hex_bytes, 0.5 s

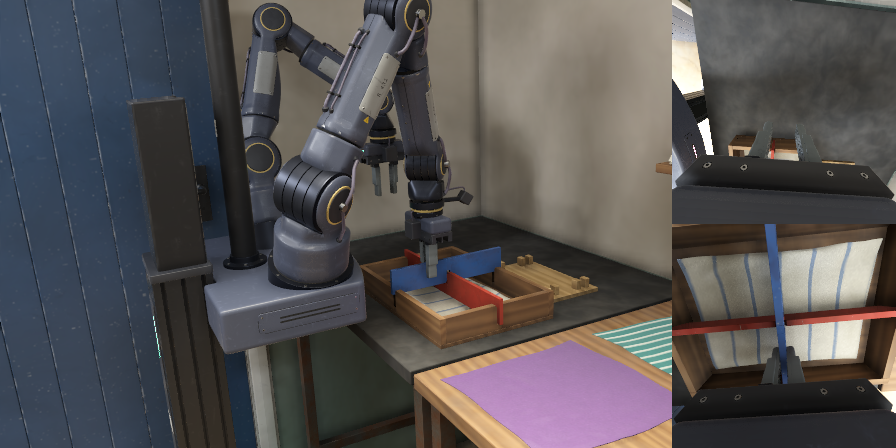R 160 441 1212, 0 100 0, 38 0 -92, 7. L 100 331 1523, 0 100 0, 92 0 38, 32. Base. Camera 523, -2 26 97, 100 8 0

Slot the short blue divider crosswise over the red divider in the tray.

7FB8028A3800800800FED800800800800800800B54800800800
